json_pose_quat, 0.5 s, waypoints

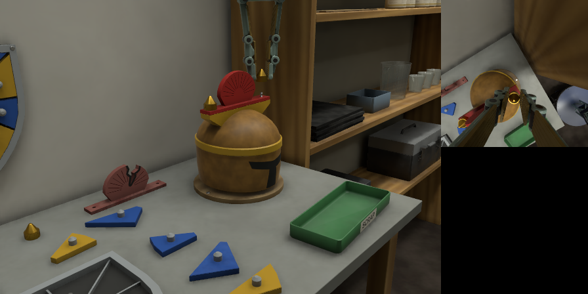R 709 442 274, -1 0 -100, -62 -78 0, 27. Camera 49 1241 420, 68 -67 -32, -71 -71 -3
{"arm": {"position": [0.709, 0.442, 0.274], "rotation": [0.001, 0.944, -0.330, -0.003], "gripper": 0.027}}

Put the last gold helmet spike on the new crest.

{"arm": {"position": [0.710, 0.442, 0.252], "rotation": [0.000, 0.944, -0.330, 0.003], "gripper": 0.016}}
